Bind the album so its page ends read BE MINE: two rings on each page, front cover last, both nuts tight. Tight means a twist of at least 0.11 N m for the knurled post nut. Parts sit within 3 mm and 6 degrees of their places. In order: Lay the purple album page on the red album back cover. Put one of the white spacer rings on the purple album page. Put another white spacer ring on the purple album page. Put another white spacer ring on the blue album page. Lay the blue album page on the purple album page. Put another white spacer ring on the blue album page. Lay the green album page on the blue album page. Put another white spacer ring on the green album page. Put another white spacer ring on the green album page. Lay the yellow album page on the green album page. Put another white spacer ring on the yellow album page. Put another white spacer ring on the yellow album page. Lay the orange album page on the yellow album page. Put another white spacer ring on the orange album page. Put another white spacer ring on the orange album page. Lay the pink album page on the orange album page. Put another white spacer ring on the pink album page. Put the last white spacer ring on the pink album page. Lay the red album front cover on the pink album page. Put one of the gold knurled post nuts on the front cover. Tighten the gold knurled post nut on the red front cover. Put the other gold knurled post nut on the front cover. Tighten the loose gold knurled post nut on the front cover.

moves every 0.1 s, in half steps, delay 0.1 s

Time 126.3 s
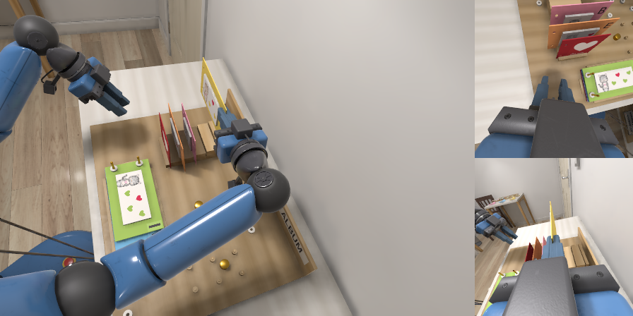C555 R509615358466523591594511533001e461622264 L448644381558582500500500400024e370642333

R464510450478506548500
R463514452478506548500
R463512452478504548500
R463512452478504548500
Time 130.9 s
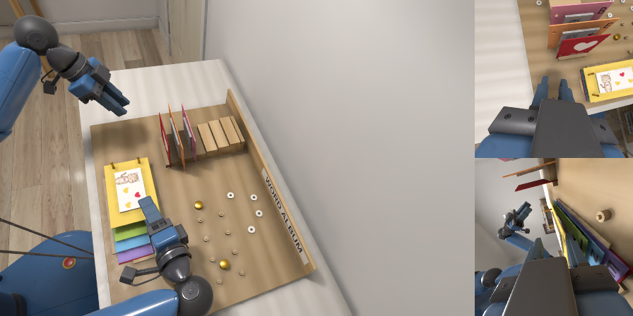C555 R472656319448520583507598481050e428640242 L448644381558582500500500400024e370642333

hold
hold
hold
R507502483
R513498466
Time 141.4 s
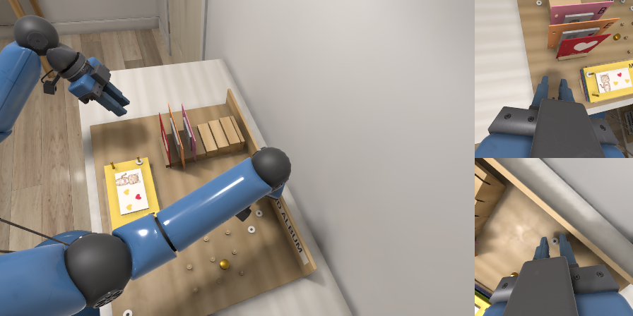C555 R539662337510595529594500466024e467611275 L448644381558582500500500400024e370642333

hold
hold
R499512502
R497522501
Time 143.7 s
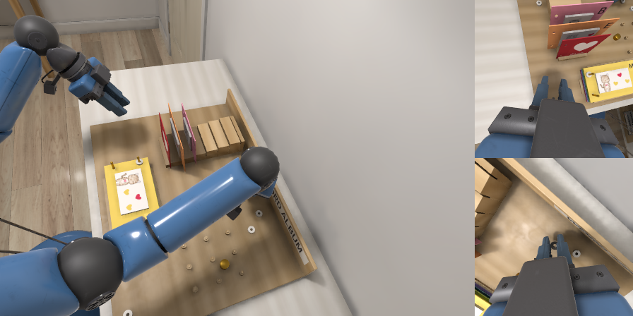C555 R530663339511595529594500466016e459619273 L449644381558582500500500400024e370642333

R401484514
R403486515
R403488513
R403486513
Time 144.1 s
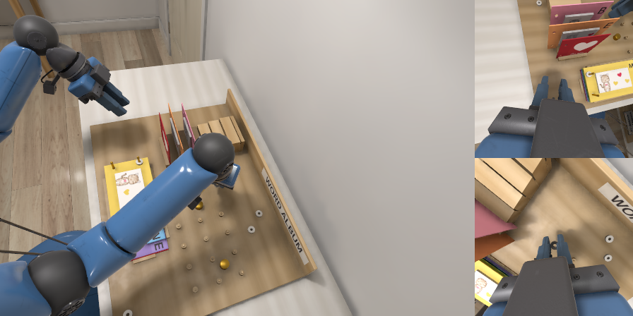C555 R508659342511595529594500466016e445628271 L448644381558582500500500400024e370642333

R403484513
R403486513
R403486513
R403486513
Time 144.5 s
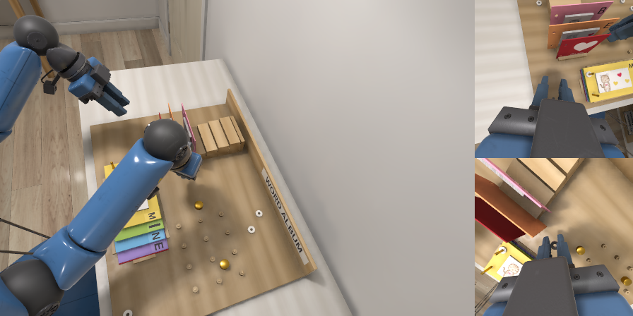C555 R486656345511595529594500466016e435633269 L448644381558582500500500400024e370642333

R405486514
R405486514
R403484513
R403486513
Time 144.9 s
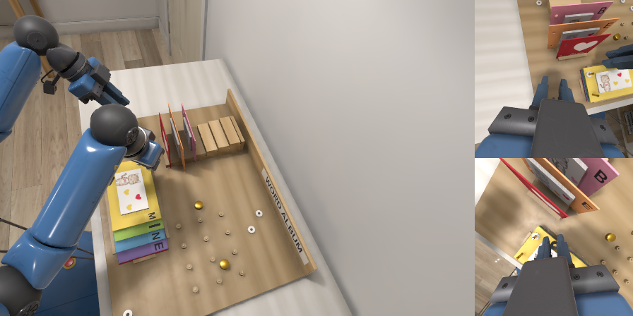C555 R465653348511595529594500466016e426635267 L448644381558582500500500400024e370642333

R410488513
R432502509
R456516505
R480512502
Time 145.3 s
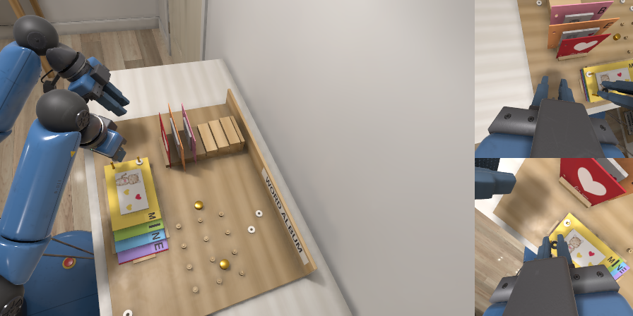C555 R447652350511595529594500466016e420636266 L448644381558582500500500400024e370642333

hold
hold
hold
R500500500
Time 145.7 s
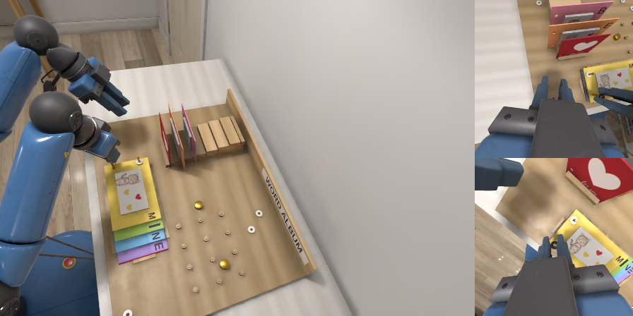C555 R446653350510595529594500466016e420637266 L448644381558582500500500400024e370642333

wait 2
R502504501
R502508501
R503508499
R501510498
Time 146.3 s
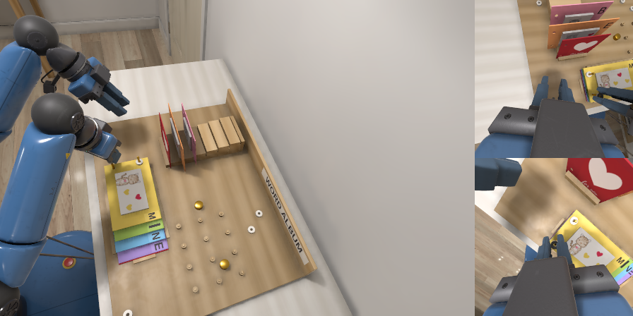C555 R446655350510595529594500466016e420637265 L448644381558582500500500400024e370642333

R500516500
R500522500
R500528500
R500532500
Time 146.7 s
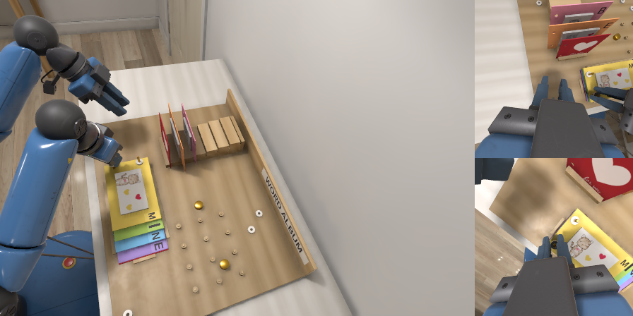C555 R446660350510595529594500466016e419637263 L448644381558582500500500400024e370642333

R500520500
R500506500
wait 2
R500500500500500500510
R500500500500500500508
hold
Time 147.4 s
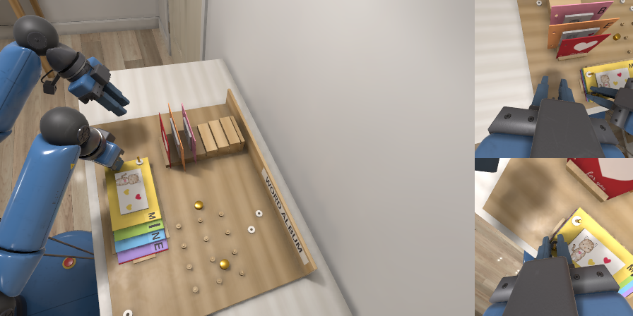C555 R446662350510595529594500466016e419638262 L448644381558582500500500400024e370642333

hold
hold
hold
R500484500
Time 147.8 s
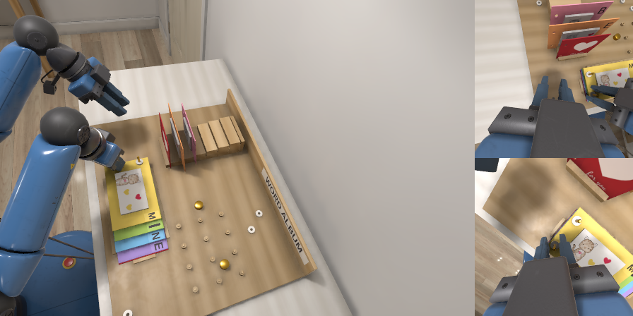C555 R446662350510595529594500466024e419638262 L448644381558582500500500400024e370642333

R500458500
R510444495506496500500
R526448485517488499500
R543464476528480498500
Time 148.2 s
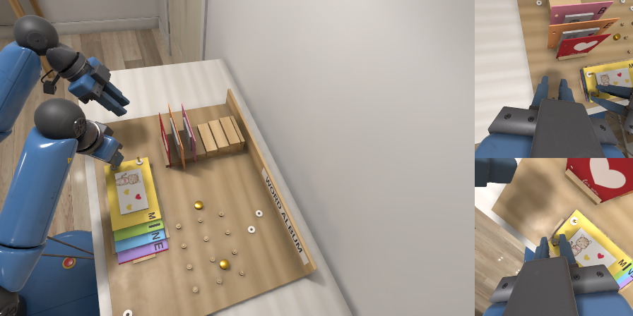C555 R447655350510594532594501467024e420637264 L448644381558582500500500400024e370642333

R555482467536476499500
R560492469540472498500
R561494474540472498500
R562494482540474498500
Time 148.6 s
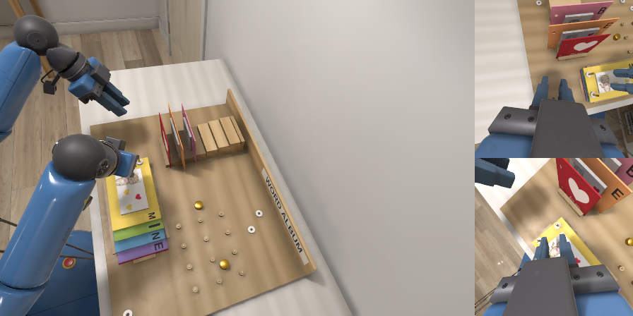C555 R460649343501581559599507489024e421641249 L448644381558582500500500400024e370642333

R563492493540474498500
R565492500542472499500
R567492507542472499500
R567490513541474496500
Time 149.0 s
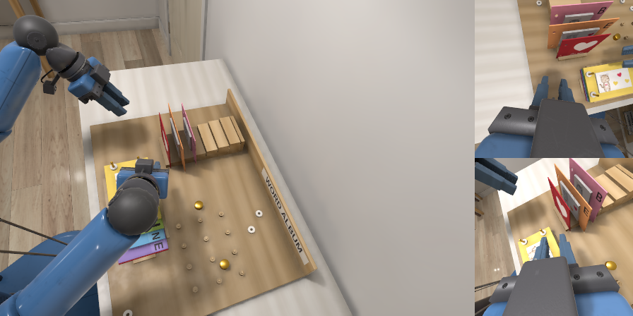C555 R473648341489561578599506509024e423641246 L448644381558582500500500400024e370642333

R566490517541474496500
R560490517536476499500
R548490513530482499500
R531494508520488498500
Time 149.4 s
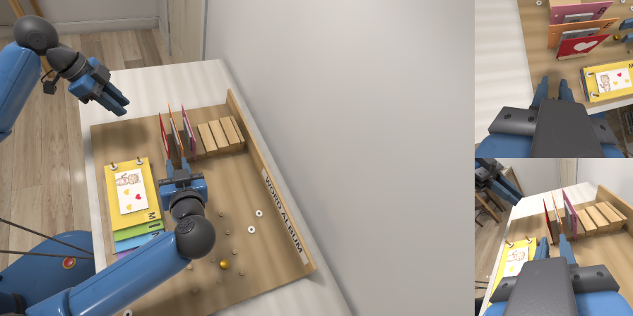C555 R489646345471533590595498531024e439636252 L448644381558582500500500400024e370642333

R511498504
hold
R498498499500500500500
hold
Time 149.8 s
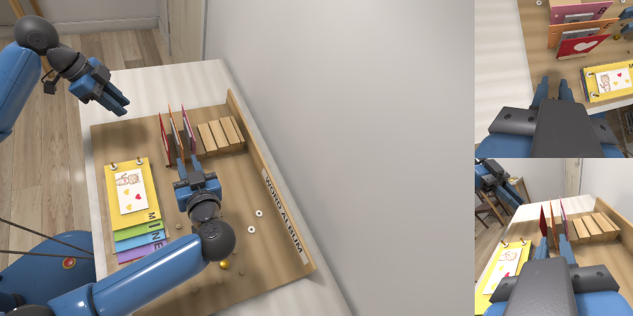C555 R492645346468528591594496535024e441635253 L448644381558582500500500400024e370642333

hold
hold
R490508524
R483514547
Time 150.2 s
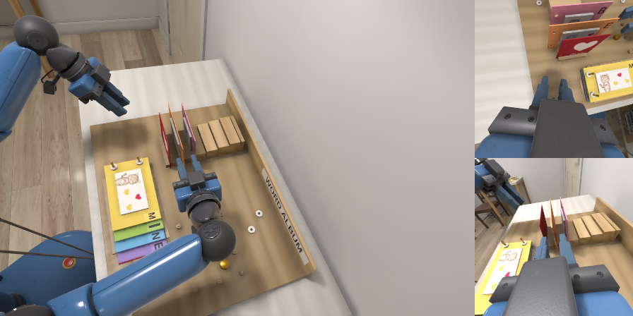C555 R492645346468528591594496535024e441635254 L448644381558582500500500400024e370642333

R482514549
R486510537
R494506519
R499502504
